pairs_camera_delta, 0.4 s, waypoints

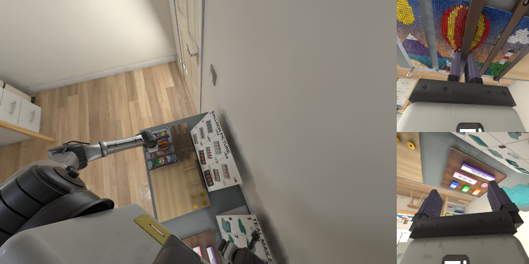R 128 487 580, -17 48 86, 79 59 -17, 94. L -276 102 947, 1 36 93, 29 89 -35, 13. Base. Camera 1795, 0 -36 -93

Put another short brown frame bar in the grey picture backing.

R: position x=+0 y=+0 z=+0 | L: position x=+1 y=+1 z=+2 rotation rx=+0.0 ry=+0.0 rz=+0.0 grip=-13 | base forward=+0 left=+0 turn_left=+0.0
